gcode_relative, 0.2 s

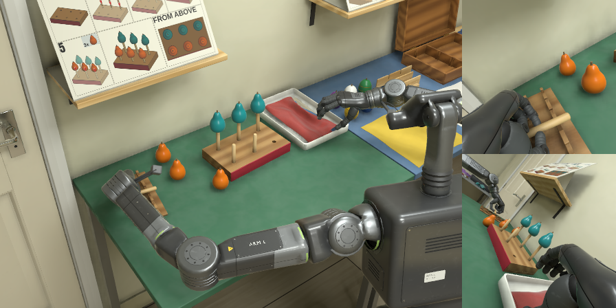R 644 33 95, 15 56 -82, 17 80 58, 62, tips 15 8 124, 21 85 125, 4 85 125, -13 86 121, -27 88 109. L 491 673 27, 21 -26 -94, -96 -24 -15, 1, tips 18 -34 106, 19 -56 108, 7 -44 64, -10 -43 57, -22 -41 52. Base. Camera -673 643 1083, 77 -16 -62, -21 -98 0

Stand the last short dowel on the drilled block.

T1 G91 G1 X0.0 Y0.0 Z0.0 A0.0 B0.0 C0.0 S62.7
T2 G91 G1 X-0.2 Y-0.4 Z4.6 A0.0 B0.0 C0.0 S0.0
